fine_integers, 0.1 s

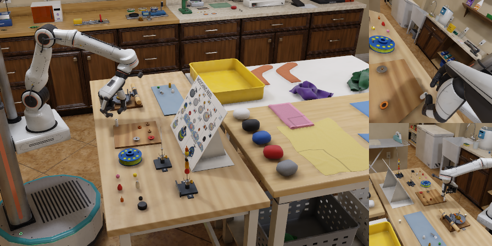R 358 -371 71, 1 -6 -100, -99 -17 0, 13, tips 25 42 155, 25 91 156, 9 62 105, -14 57 94, -30 55 84. Base. Camera -271 -2090 999, 45 75 -48, 85 -52 -2
35764,-37059,7071,23704,-20022,756,1295,2462,4191,15491,2505,9082,15629,924,6150,10505,-1402,5697,9380,-3010,5524,8437,0,0,0

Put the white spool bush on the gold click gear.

35766,-37148,6376,23708,-19850,794,1259,2469,4218,15482,2503,9038,15628,923,6155,10522,-1409,5711,9342,-2965,5514,8434,-2,-2,-1
